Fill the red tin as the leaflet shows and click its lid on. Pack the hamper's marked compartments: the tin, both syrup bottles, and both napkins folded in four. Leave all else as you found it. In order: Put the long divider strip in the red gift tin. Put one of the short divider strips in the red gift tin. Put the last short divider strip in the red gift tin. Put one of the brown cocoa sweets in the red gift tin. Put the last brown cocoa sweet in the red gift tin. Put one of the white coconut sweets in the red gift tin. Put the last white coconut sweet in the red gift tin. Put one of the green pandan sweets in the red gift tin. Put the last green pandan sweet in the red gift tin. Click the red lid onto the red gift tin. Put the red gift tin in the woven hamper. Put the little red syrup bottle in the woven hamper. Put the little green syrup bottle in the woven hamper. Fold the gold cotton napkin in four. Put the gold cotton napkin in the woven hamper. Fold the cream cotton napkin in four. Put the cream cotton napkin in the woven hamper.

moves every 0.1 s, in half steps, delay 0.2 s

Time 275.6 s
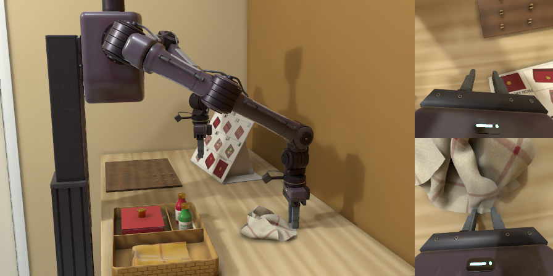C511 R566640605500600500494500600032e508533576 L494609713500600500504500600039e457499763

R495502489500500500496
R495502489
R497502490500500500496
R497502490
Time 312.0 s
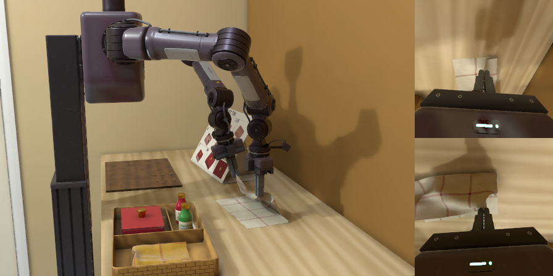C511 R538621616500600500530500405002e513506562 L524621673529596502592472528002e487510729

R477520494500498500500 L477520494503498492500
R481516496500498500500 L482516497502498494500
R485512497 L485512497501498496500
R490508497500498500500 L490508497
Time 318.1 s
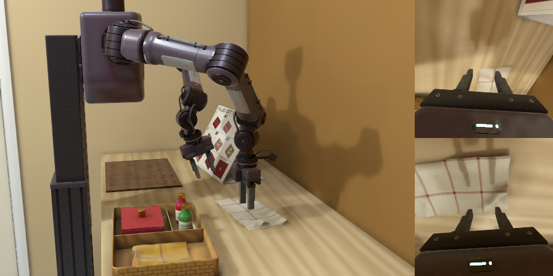C511 R531627619500600500533500406052e512512563 L498616676529596506589471535050e480515739

R505500565 L465458559494490518500
R505504565 L466458557496490517500
R504506552 L465458559497490518500
R502506536 L468460556494490518500e441464544
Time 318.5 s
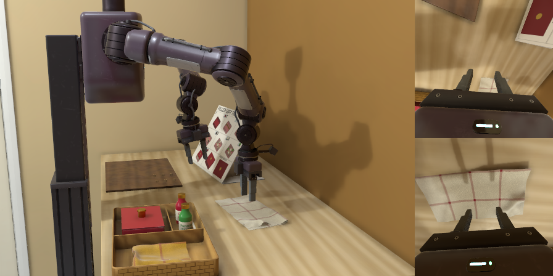C511 R533626633500600500533500406056e515514575 L491607689515599503589485543050e469507753

R500502517e501500526 L474466543495492514500
L479474529497494510500
L488486513
L496496502
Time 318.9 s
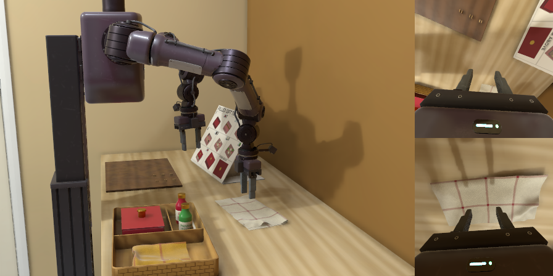C511 R534627643500600500533500406056e516515584 L484598702502600500586498550050e455499764

hold
R498500499
hold
hold
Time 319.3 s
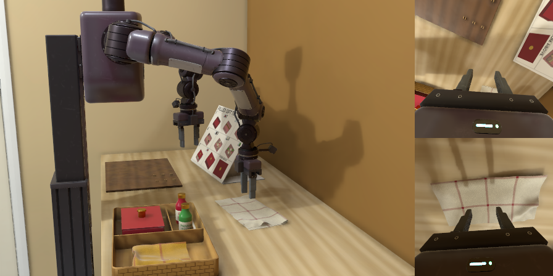C511 R534627642500600500533500406056e516515584 L483597703501600500586500551050e454499764

hold
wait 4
R498506496
R500516493
R504528491
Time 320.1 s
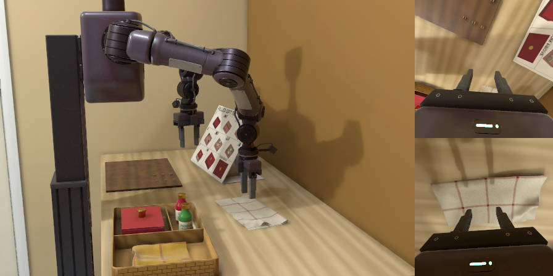C511 R534627642500600500533500406056e516515584 L483597703501600500586500551050e454499764

R505534489
R503536490
R500536493
R501530496
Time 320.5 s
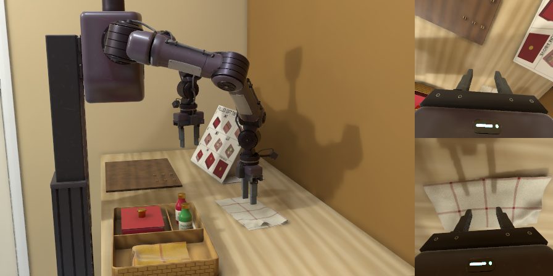C511 R535634641500600500533500406056e514520585 L483597703501600500586500551050e454499764

R500520497
R498510499
hold
hold
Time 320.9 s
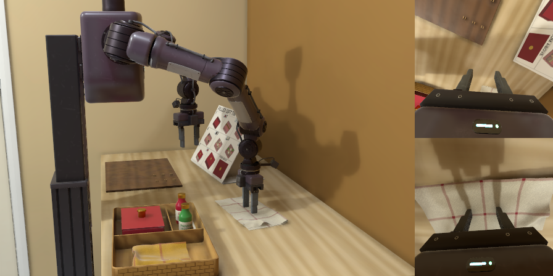C511 R535640640500600500533500406056e514523587 L483597703501600500586500551050e454499764

R498502499500500500495
R497502498
hold
hold
R497502498500500500497
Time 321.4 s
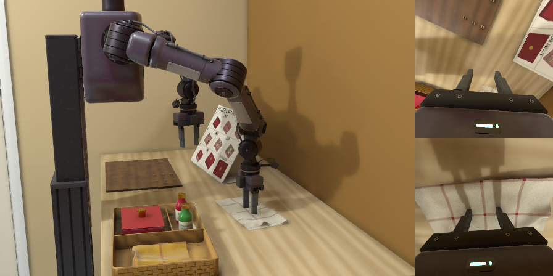C511 R535640640500600500533500406054e514523587 L483597703501600500586500551050e454499764

hold
hold
hold
R497502498500500500495
hold
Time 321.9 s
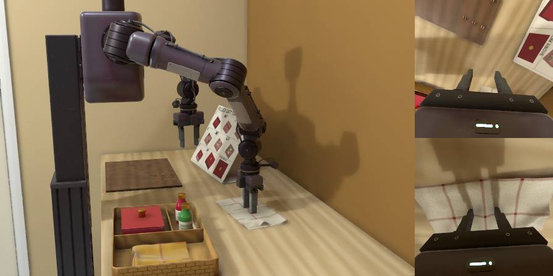C511 R535640640500600500533500406048e514523587 L483597703501600500586500551050e454499764

R495502497500500500497
hold
hold
hold
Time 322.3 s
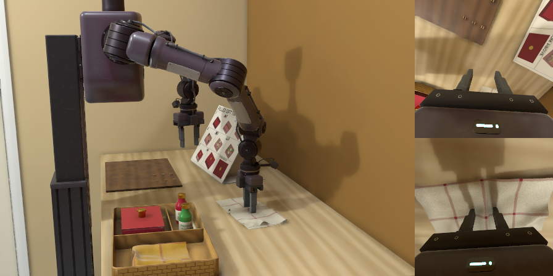C511 R535640640500600500533500406040e514523587 L483597703501600500586500551050e454499764

R498502496500500500495
hold
R495502497500500500497
hold
hold
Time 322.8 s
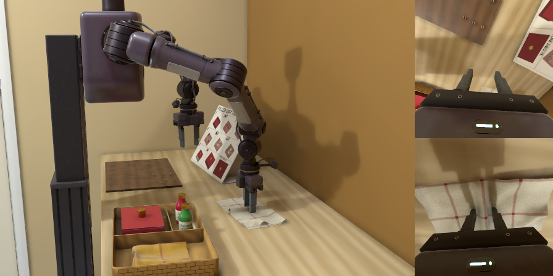C511 R535640640500600500533500406033e514523586 L483597703501600500586500551050e454499764

hold
R497502498499500502495
R495502497
hold
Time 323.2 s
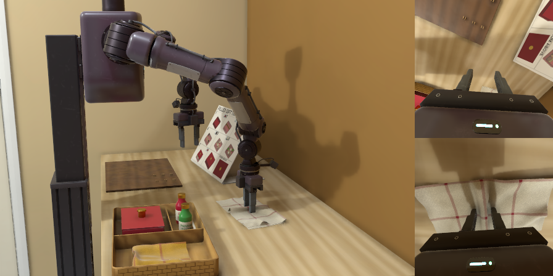C511 R535640640500600500533500406028e514523587 L483597703501600500586500551050e454499764

hold
R496502495500500500495
hold
R496502495500500500497
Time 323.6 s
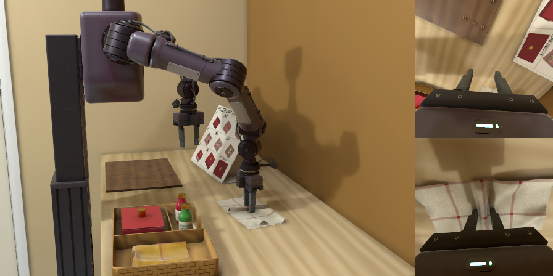C511 R535640640500600500533500406023e514523587 L483597703501600500586500551050e454499764

hold
hold
R497502498500500500495
R495502497
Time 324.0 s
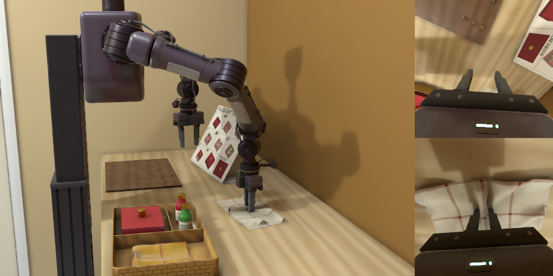C511 R535640640500600500533500406021e514523586 L483597703501600500586500551050e454499764

R495502497500500500497
hold
R497502498500500500496
hold
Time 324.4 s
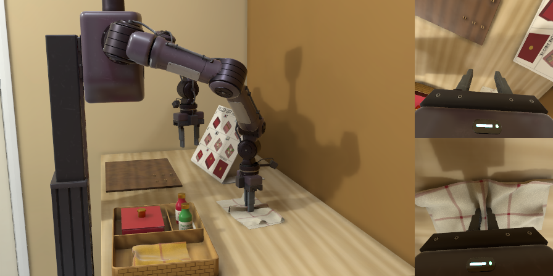C511 R535640640500600500533500406012e514523586 L483597703501600500586500551050e454499764

R495502497500500500496
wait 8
R495502497499500502510
R497502498499500502509
hold
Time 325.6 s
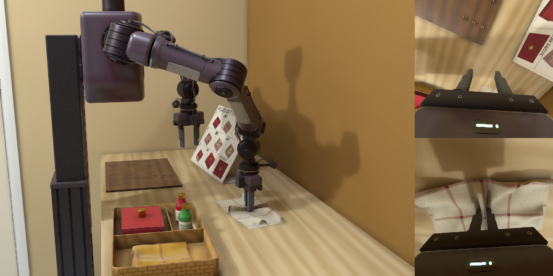C511 R535640640500600500533500406011e514523586 L483597703501600500586500551050e454499764

hold
hold
hold
R498502496500500500509
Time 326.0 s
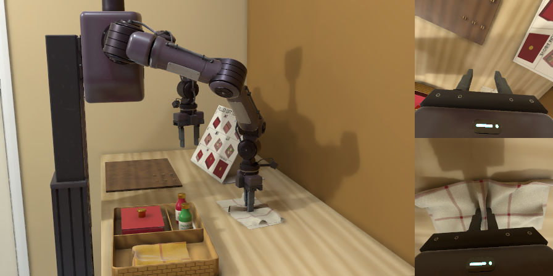C511 R535640640500600500533500406020e514523587 L483597703501600500586500551050e454499764

hold
hold
hold
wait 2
R497502498500500500509
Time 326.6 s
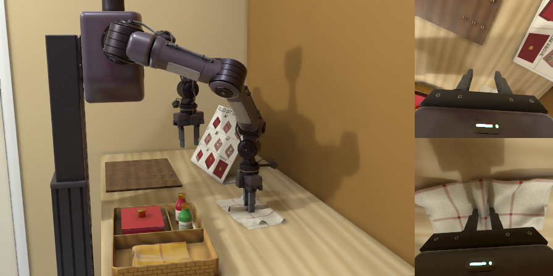C511 R535640640500600500533500406029e514523586 L483597703501600500586500551050e454499764

hold
R498502499
hold
R498502499500500500509
hold
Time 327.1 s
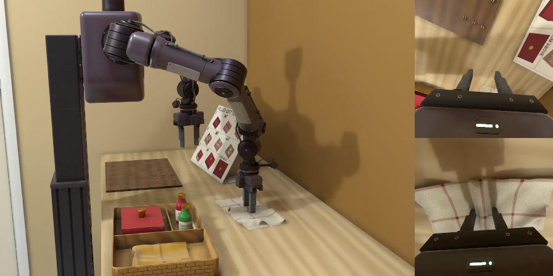C511 R535640640500600500533500406038e514523587 L483597703501600500586500551050e454499764

hold
hold
R498502499500500500510
hold
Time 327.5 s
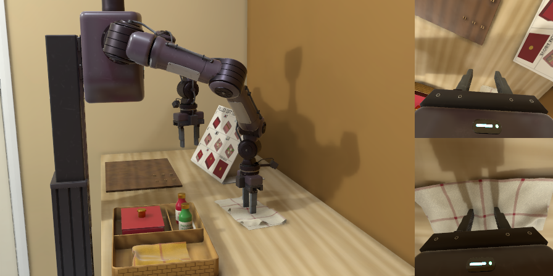C511 R535640640500600500533500406047e514523587 L483597703501600500586500551050e454499764

hold
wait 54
R498496499
R500490497
R500490493
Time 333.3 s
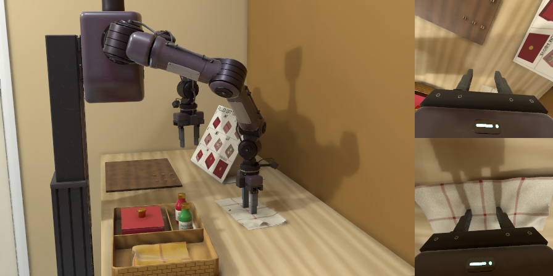C511 R535640640500600500533500406056e514523587 L483597703501600500586500551050e454499764

R500496490
R499502492
R499508494
R500510497
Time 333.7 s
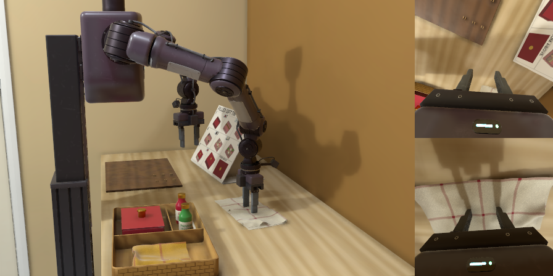C511 R535639639500600500533500406057e514522585 L483597703501600500586500551050e454499764

R498510499
hold
R497508498500500500492
hold
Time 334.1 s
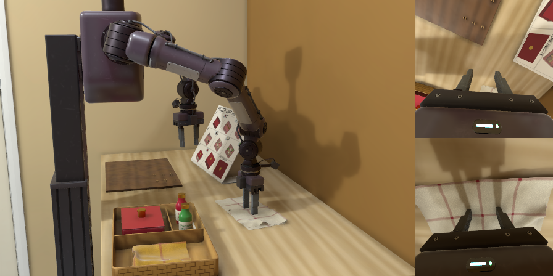C511 R536640639500600500533500406057e514523586 L483597703501600500586499551050e454499764

hold
hold
hold
R495508497
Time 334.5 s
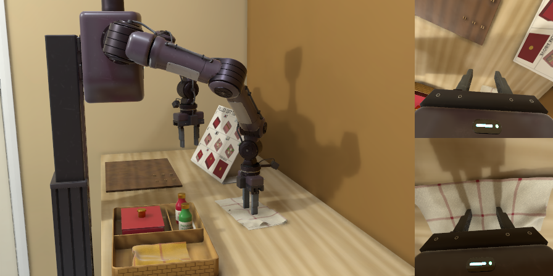C511 R536640639500600500533500406049e514523586 L483597703501600500586500551050e454499764

R495508497500502500494
hold
R495508497498500499493
hold
